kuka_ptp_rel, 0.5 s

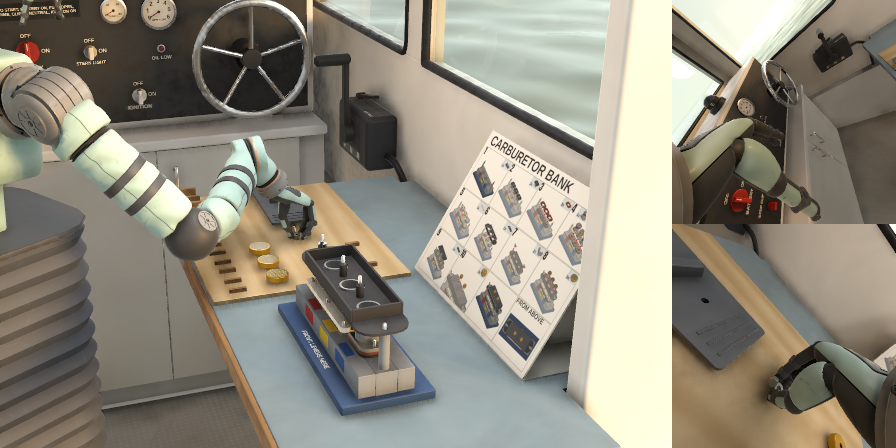R joints 23 39 -19 99 43 -101 90, 507 -337 22, 0 0 -100, 84 -54 0, 8, tips 13 28 104, 18 48 105, 3 48 106. L joints 59 99 -27 113 119 -94 64, 440 370 383, 0 0 -100, -100 0 0, 81, tips 13 10 103, 18 -89 104, 3 -89 105. Torso joints 315. Base. Camera -817 -1516 786, 72 58 -39, 63 -78 0

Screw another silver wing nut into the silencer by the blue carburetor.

R: PTP_REL {A1 -0.40, A2 0.61, A3 1.08, A4 1.54, A5 1.38, A6 -1.54, A7 0.10}
R: GRIP(0.0)
R: SET_thumb({thumb_x -0.6, thumb_y 1.3, thumb_z -0.1})
R: SET_index({index_x 0.5, index_y -1.4, index_z -0.8})
R: SET_middle({middle_x 0.8, middle_y -1.2, middle_z -1.0})
